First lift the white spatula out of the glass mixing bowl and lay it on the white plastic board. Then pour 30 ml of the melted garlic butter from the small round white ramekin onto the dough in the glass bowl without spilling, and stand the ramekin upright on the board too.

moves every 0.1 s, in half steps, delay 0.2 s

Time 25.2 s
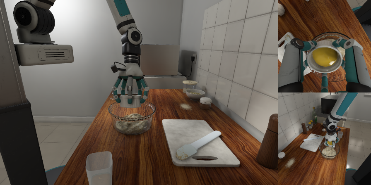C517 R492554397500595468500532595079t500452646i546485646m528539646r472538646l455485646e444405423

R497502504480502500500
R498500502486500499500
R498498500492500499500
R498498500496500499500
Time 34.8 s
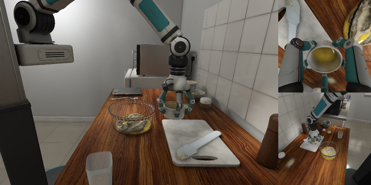C517 R539565396500600500501500600079t500452646i546484646m528538646r472538646l455485646e465434412

R520534500
R508522499
R502512500
R500506502
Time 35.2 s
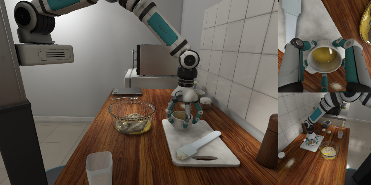C517 R547576396500600500500500600079t500452646i546484646m528538646r472538646l455485646e471447412

hold
R498498500
hold
hold
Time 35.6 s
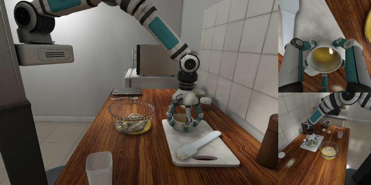C517 R548578396500600500501500600079t500452646i546484646m528538646r472538646l455485646e471450412

hold
hold
hold
hold
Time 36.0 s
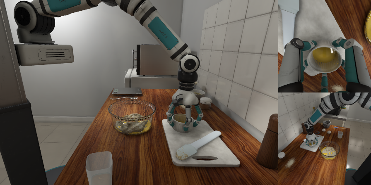C517 R548578396500600500501500600079t500452646i546484646m528538646r472538646l455485646e471450412

hold
R498498500t500518496i474508492m488479493r512480494l524506493
Rt500504499i493502499m497494499r503495499l506502499
Rt500499500i500500501m500500501r500500501l500500501
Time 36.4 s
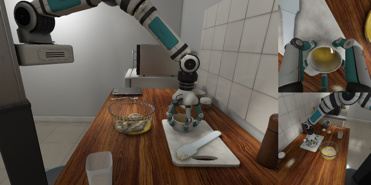C517 R548578396500600500501500600079t500452646i546484646m528538646r472538646l455485646e471450412

Ri501500500m501500500r500501500l499500500
Rm501500500
Rt500500499r499500500
Rt500497500i502499500m502502500r498502500l497499500
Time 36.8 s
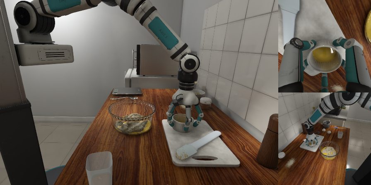C517 R548578396500600500501500600083t500449646i548484647m529540647r471539647l453484647e471450412

Rt500492500i507498500m505507500r494507500l492498500
Rt500490501i510497500m506509500r493509500l490497500
Rt500494500i507498500m504506500r495507500l493498500
Rt500498500r498503500
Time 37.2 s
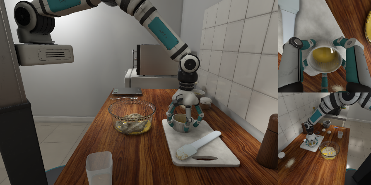C517 R548578396500600500501500600090t500446646i551483646m532543647r469542646l450483646e471450412

hold
hold
hold
R498492502t500498500i502500500m501502500r499502500l498500500
